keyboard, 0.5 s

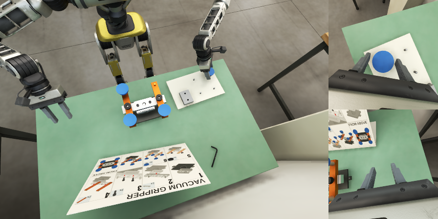R -378 575 160, 19 82 -54, -94 0 -34, 43. L 279 710 471, 46 88 -12, -26 0 -97, 71. Base. Camera 762, 3 94 33, 100 -4 0

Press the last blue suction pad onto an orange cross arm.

L> d1 f2 x40
